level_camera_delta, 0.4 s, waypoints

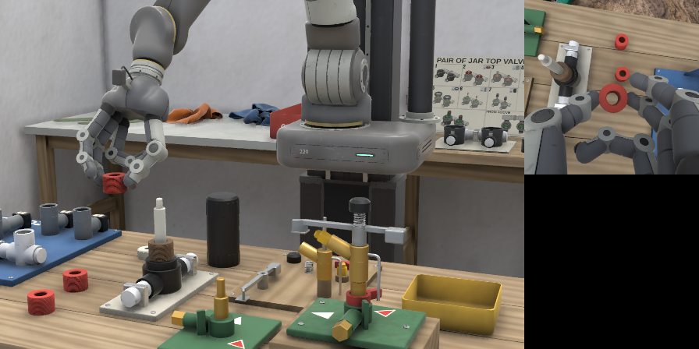R -246 276 1328, -22 84 -50, -94 -4 34, 33, tips 0 -28 176, 30 32 178, 0 29 180, -30 -25 119. Camera 456, 0 21 98, 100 1 0

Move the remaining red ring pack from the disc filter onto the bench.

R481591522501504501486t500509498i500500501m500488497r500500500
